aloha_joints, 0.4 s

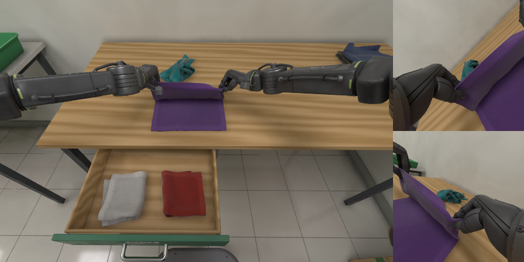R joints 100 33 -129 78 22 5 111, 662 -93 886, 10 51 -86, 90 32 30, 0, tips 10 34 104, 19 42 106, 2 41 107, -11 38 102, -23 40 92. L joints 92 42 -106 98 30 -45 79, 651 142 915, 35 -6 -93, -92 16 -36, 0, tips 13 -31 105, 18 -44 106, 3 -39 105, -11 -38 102, -24 -40 92. Torso joints 660. Base. Head 0 52. Camera 130 0 1323, 61 0 -79, 0 -100 0
[1.611, 0.739, -1.855, 1.714, 0.524, -0.788, 1.375, 0.00, 0.013, -0.031, 0.105, 0.018, -0.044, 0.106, 0.003, -0.039, 0.105, -0.011, -0.038, 0.102, -0.024, -0.040, 0.092, 1.738, 0.568, -2.254, 1.359, 0.391, 0.089, 1.940, 0.00, 0.010, 0.034, 0.104, 0.019, 0.042, 0.106, 0.002, 0.041, 0.107, -0.011, 0.038, 0.102, -0.023, 0.040, 0.092, 0.660, 0.000, 0.000, 0.000, 0.001, 0.909]

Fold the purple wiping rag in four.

[1.496, 0.831, -1.834, 1.903, 0.188, -0.880, 1.579, 0.01, 0.019, -0.073, 0.078, 0.015, -0.019, 0.092, 0.005, -0.027, 0.098, -0.010, -0.038, 0.102, -0.023, -0.040, 0.092, 1.551, 0.727, -1.988, 1.522, 0.266, -0.053, 1.773, 0.00, 0.019, 0.073, 0.078, 0.014, 0.017, 0.091, 0.005, 0.026, 0.097, -0.011, 0.038, 0.102, -0.023, 0.040, 0.092, 0.658, 0.000, 0.000, 0.000, 0.003, 0.909]
